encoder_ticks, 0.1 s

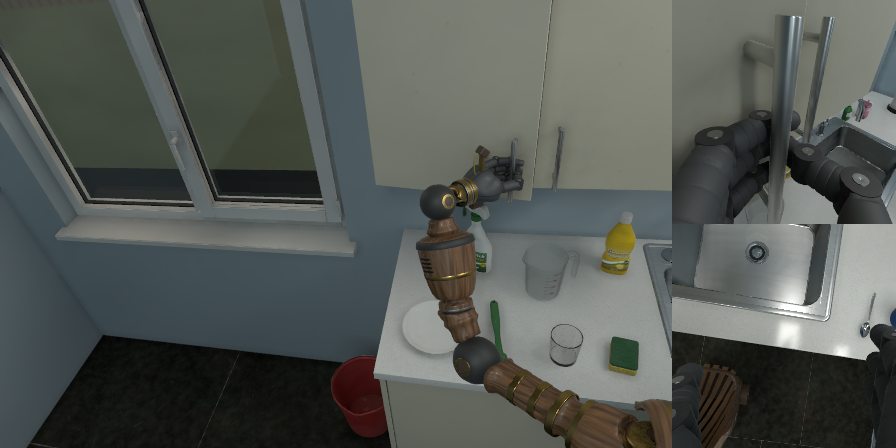R joints 24 109 134 -75 76 -62, 420 -371 1252, 41 1 -91, 22 -97 9, 126, tips 0 -75 145, 23 74 147, 0 74 147, -23 74 147. L joints 65 54 76 -80 83 -122, 639 454 1467, 70 -69 -16, -70 -71 0, 0, tips 0 2 140, 23 2 142, 0 -9 146, -23 -4 145. Torso joints 787. Camera -411 510 2221, 72 28 -64, 23 -96 -15
2325,3290,3572,1189,2918,1347,126,0,-75,145,23,74,147,0,74,147,-23,74,147,2791,2657,2910,1136,2998,664,0,0,2,140,23,2,142,0,-9,146,-23,-4,145,787

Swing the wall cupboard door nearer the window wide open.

2317,3307,3571,1196,2901,1345,126,0,-75,145,23,74,147,0,74,147,-23,74,147,2759,2716,2915,1234,3012,640,0,0,-15,129,23,6,140,0,8,139,-23,8,139,787
